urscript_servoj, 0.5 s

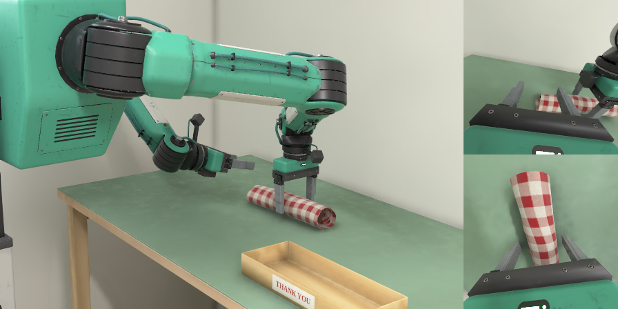R joints 81 16 -108 70 -92 67 -32, 671 -70 30, 0 0 -100, -100 4 0, 88. L joints 78 27 -123 110 -16 -81 -59, 626 87 111, 97 -9 -24, -9 -100 1, 70. Torso joints 750. Base. Camera -565 -1324 611, 62 75 -25, 77 -63 1
servoj([1.4110, 0.2745, -1.8873, 1.2134, -1.6034, 1.1770, -0.5566]) # right
rq_move(52) # right
servoj([1.3576, 0.4781, -2.1538, 1.9206, -0.2841, -1.4201, -1.0341]) # left
rq_move(94) # left
set_torso([0.750])
set_base([0.000, 0.000, 0.0000])

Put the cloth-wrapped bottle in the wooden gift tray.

servoj([1.4030, 0.2701, -1.8893, 1.2028, -1.6059, 1.1717, -0.5608]) # right
rq_move(154) # right
servoj([1.3576, 0.4779, -2.1538, 1.9195, -0.2839, -1.4190, -1.0339]) # left
set_base([0.000, 0.000, 0.0002])
